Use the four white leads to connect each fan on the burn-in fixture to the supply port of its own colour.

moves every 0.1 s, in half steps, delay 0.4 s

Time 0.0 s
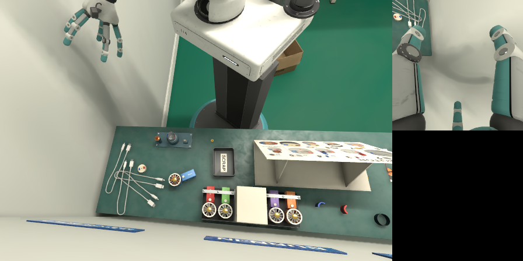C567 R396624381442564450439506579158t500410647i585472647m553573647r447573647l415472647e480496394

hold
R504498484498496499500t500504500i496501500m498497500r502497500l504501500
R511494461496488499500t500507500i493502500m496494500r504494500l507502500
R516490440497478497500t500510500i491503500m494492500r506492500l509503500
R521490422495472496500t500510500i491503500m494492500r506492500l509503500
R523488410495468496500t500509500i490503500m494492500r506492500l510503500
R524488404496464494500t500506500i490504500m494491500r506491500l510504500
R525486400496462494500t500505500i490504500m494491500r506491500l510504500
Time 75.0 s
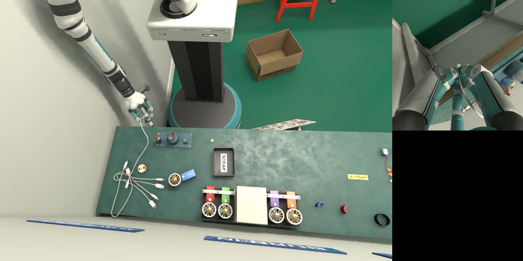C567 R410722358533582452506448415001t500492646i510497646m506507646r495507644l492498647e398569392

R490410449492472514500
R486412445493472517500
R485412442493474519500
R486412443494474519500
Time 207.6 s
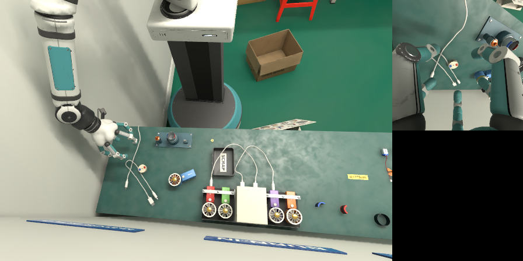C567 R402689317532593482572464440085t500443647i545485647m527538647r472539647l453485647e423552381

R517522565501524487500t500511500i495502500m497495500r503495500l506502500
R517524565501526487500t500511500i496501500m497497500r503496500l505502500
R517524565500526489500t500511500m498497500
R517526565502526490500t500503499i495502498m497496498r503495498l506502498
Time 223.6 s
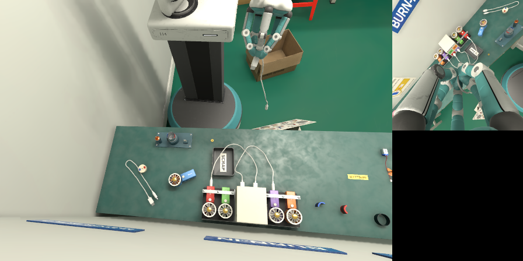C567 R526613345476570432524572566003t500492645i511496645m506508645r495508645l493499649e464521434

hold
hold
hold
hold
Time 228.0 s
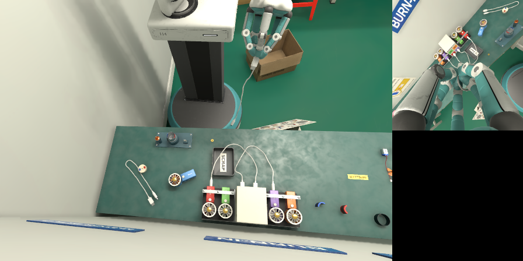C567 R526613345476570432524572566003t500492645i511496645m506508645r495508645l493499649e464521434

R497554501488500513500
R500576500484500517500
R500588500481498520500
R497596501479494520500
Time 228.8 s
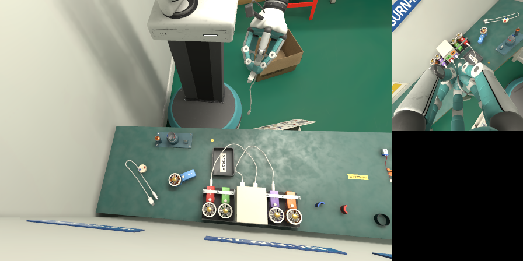C567 R526633345467554423510584554003t500492645i511496645m506508645r495508645l493499649e485524423

R482574443481500488500
R480570438481500482500
R480568436483500478500
R481568434484500474500
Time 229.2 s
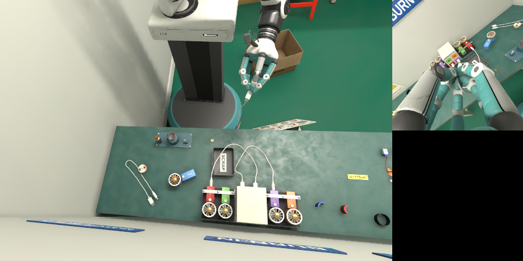C567 R525651340468541414503591542003t500492645i511496645m506508645r495508645l493499649e502531415

R480568436486500471500
R480568436486500466500
R481566434486498464500
R485562431486498460500
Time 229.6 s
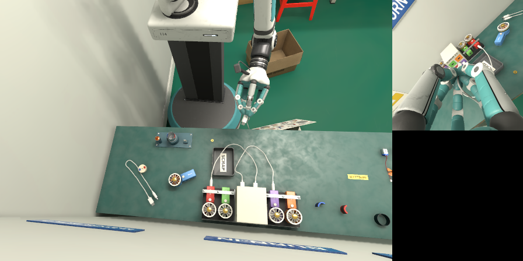C567 R521666326473533410516594530003t500492645i511496645m506508645r495508645l493499649e516545399

R486558428487498456500
R489552425486498454500
R492546423486498454500
R495540431487496458500
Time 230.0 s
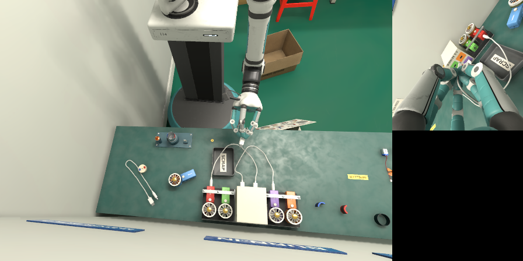C567 R518684310482529406543588519003t500492645i511496645m506508645r495508645l493499649e519564379

R496532440489496463500
R497522454490498470500
R496514466494498478500
R498506484496498488500
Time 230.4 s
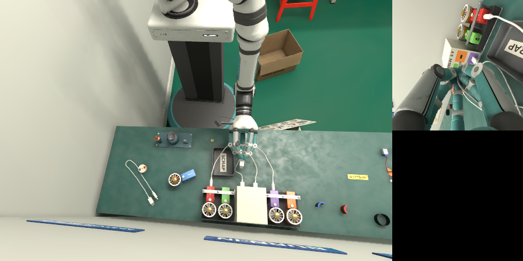C567 R517694295492526404567573514003t500492645i511496645m506508645r495508645l493499649e515575368

hold
hold
hold
hold
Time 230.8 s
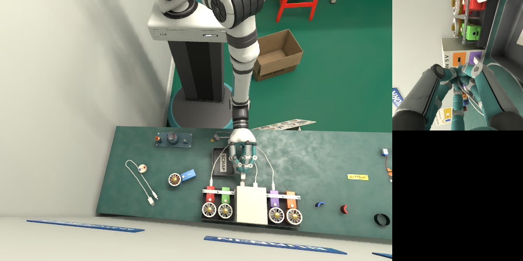C567 R517699286498521402580559511003t500492645i511496645m506508645r495508645l493499649e510585360

hold
R499496502
hold
hold
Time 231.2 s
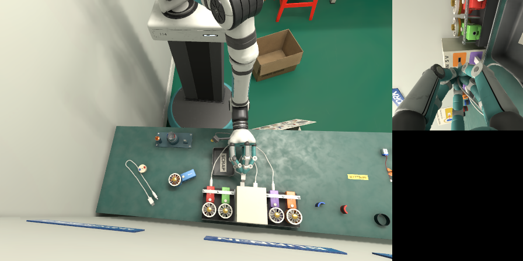C567 R517699286499521402580559511003t500492645i511496645m506508645r495508645l493499649e510585360

hold
hold
hold
hold
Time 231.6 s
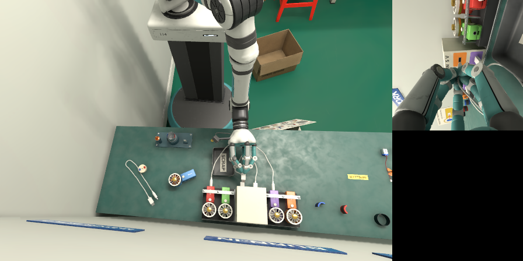C567 R517699286498521402580559511003t500492645i511496645m506508645r495508645l493499649e510585360

hold
hold
hold
R496500494
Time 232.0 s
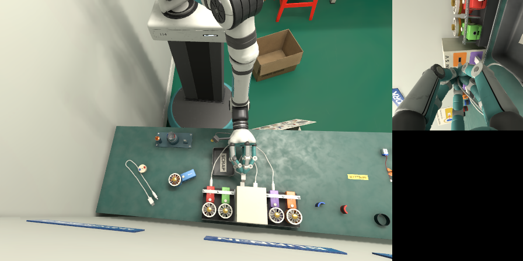C567 R517699286498521402580559511003t500492645i511496645m506507645r495508645l493499649e510585360

R495502485
R496502483
R497500486
R497500490
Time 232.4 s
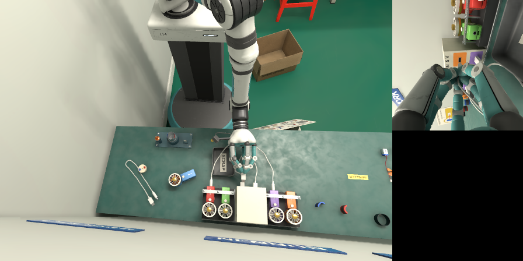C567 R517699286499521402580559511003t500492645i511496645m506507645r495508645l493499649e510585360

R499500493
R500498496
R498498495
hold
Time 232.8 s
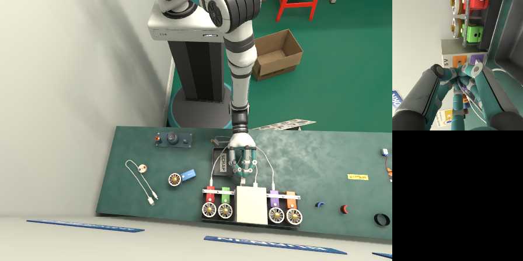C567 R516700282498521402580559511003t500492645i511496645m506507645r495508645l493499649e509586359

R497498497
Rt500506497
hold
hold
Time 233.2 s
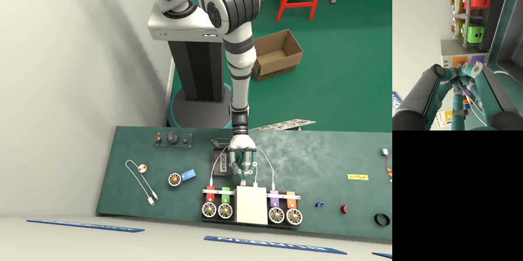C567 R516700281499521402580559511002t500492645i511496645m506507645r496508644l493498649e508587358

R499500497
R501504498
R501506498
R500506496
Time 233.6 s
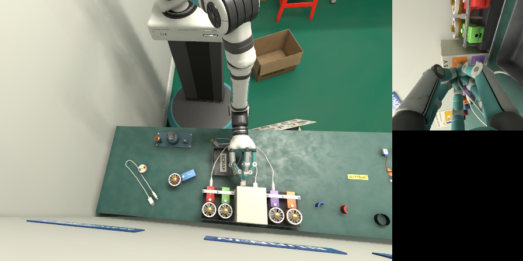C567 R516700281499521402580559511002t500492645i511496645m506507645r496508644l493498649e508587358

R500506496
R499506493
R497504486
R497502480
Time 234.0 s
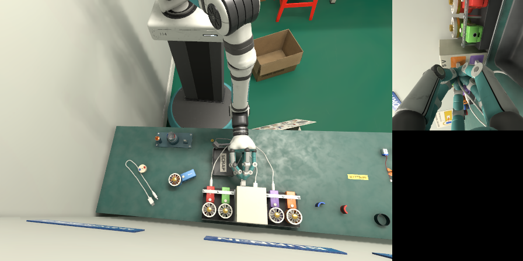C567 R517702281499521402580559511002t500492645i511496645m506507645r496508644l493498649e508588358

R494498478
R492496482
R495494481
R497492480
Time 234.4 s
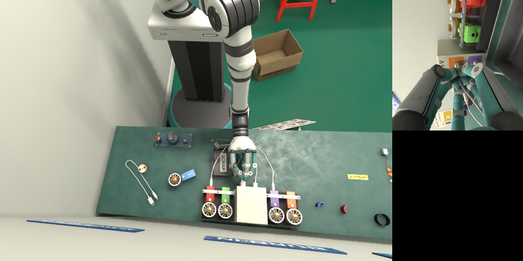C567 R517702280499520402580559511002t500492645i511496645m507508646r496508644l493499649e508589358

R500494478
R502498479
R500500478
R497500480
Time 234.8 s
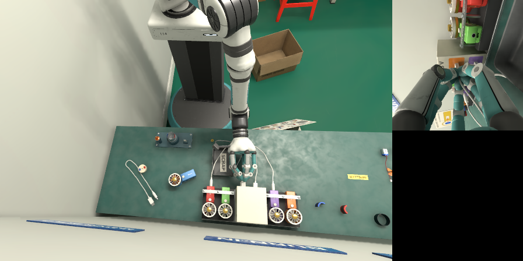C567 R517702279499521402580559512003t500492645i511497645m507508646r497509644l493499649e507589357

R496498479
hold
hold
hold
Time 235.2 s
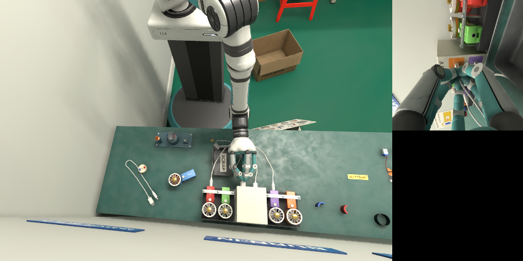C567 R517703279499521402580559512003t500492645i511497645m507508646r497509644l493499649e508590357

hold
R497496486
R498496495
R497498501
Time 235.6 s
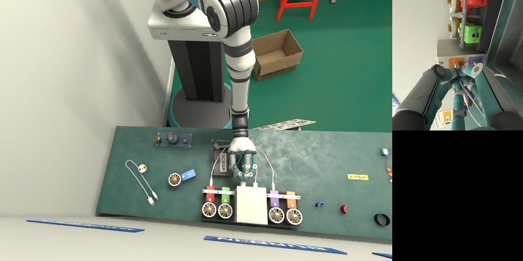C567 R517703279499521402580559512003t500492645i511497645m507508646r497509644l493499649e508590357

R497498507
R499498508
Rt500505498i492502496m494492494r502493496l515503492
Rt500504498i493502497m494493495r501494497l514503493
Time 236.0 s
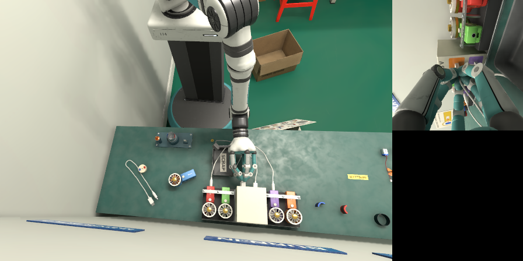C567 R517703279499521402580559511003t500492645i511497645m507508646r497509644l492499649e508589357

hold
Rt500503498i495501497m496494496r500495498l512503493
R496496505t500499499i498500498m498498497r498499499l506502495
Rt500492501i504498500m502504500r495504501l495498497
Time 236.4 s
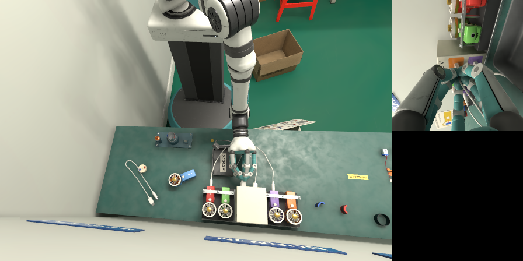C567 R517703280498521402580559511003t500492645i511497645m506508646r497509644l492499650e508589358

R496494505t500488501i508497501m505508500r493508502l487495498
R496494505m505508501r494507502l489496498
R496496505
R496496505m502503501
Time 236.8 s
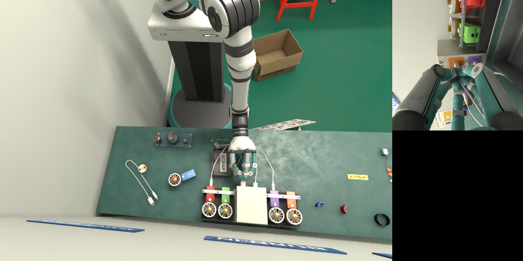C567 R516703280498521402580559511005t500491645i512496645m507509646r495509644l492498649e508589358

R496496505
R494496504
R494496504
R496494505
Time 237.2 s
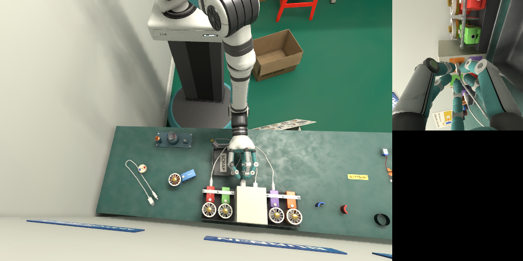C567 R516702281498521402580559511025t500480646i519494646m512517647r488516646l481494647e508589358

hold
hold
hold
R489488506504500512500t500496500i504499500m502503500r497503500l497499500
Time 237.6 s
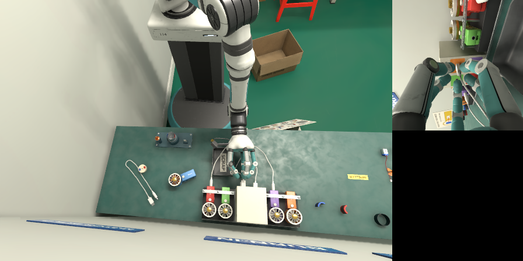C567 R515701281498521402580559511025t500480646i519494646m512517647r488517647l480494647e508588358

R480476511506498524500t500492500i507498500m504505500r495506500l493498500
R474464516508498533500m504505500
R470462520510498541500
R474464526513494544500
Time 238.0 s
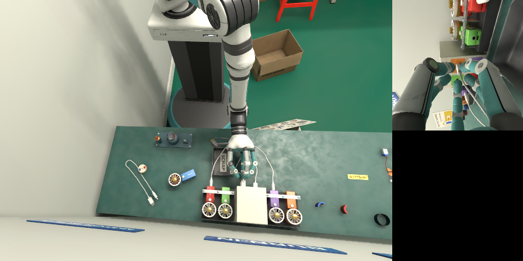C567 R515701282498521402579560511026t500479646i520494646m512517647r488517646l480494647e508588358

R481470531514492545500
R495480539514488545500
R507490546514484545500
R515494549514482545500
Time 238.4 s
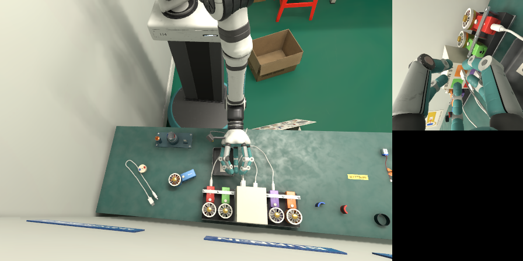C567 R509694285494527404560578518040t500472646i526492646m516522647r484522646l474492647e505578360

R517496550515480543500
R518498551516480541500
R517500550513478542500
R518500551513476542500
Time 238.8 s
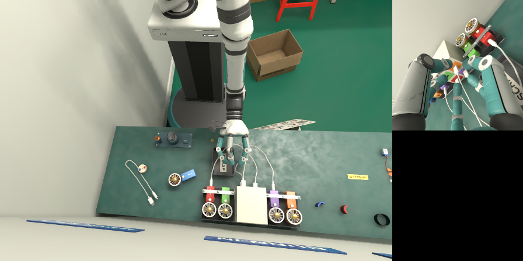C567 R509691294493535406528591532040t500472646i526492646m516523647r483523647l473491647e505569365

R518498551512476539500
R518498551512476539500
R518500551511474541500
R517500550512472539500
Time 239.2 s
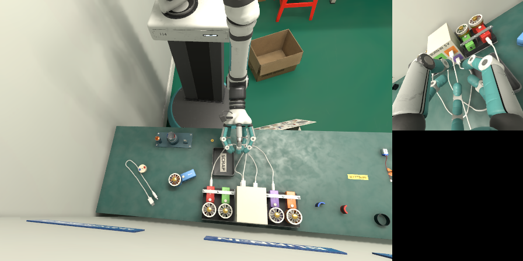C567 R514692306496544410488589544040t500472646i526492646m516523647r483523647l473492647e509563372

R517498550510472539500
R517498550510472539500
R519500549510470539500
R519500549510468539500
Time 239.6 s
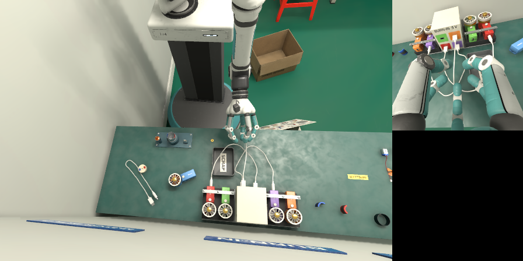C567 R518692316498550413458578546040t500472646i526492646m516523647r483523647l473492647e512560376

R517498550509468536500
R517498550507468535500
R517500548507468535500
R517500548507468535500
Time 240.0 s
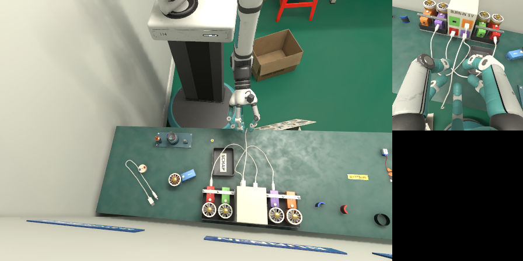C567 R522692326502556417428558538040t500472646i526492646m516523647r483523647l473492647e515556383

R517500548507466535500
R516506545507466535500
R512512539507466535500
R510524530507466537500
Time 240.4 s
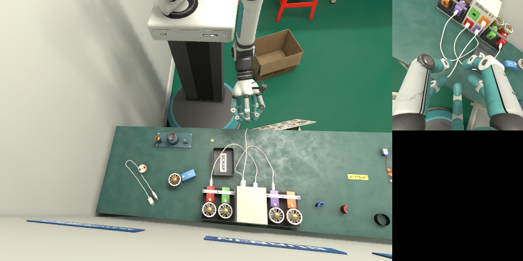C567 R526693337505562422408533520040t500472646i526492646m516523647r483523647l473492647e517552389

R506536522507468537500
R505548515508470538500
R503554510508470538500
R501558509511470537500
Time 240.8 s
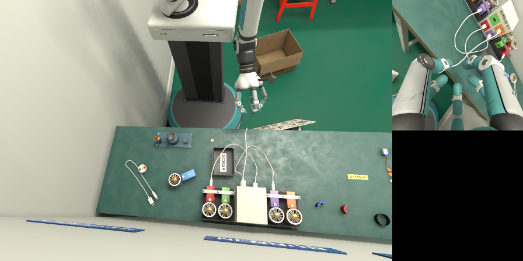C567 R530696347507568427400502493040t500472646i526492646m516523647r483523647l473492647e521551396

R501558509511470537500
R501558509511468537500
R501558509512468535500
R501558509512466535500
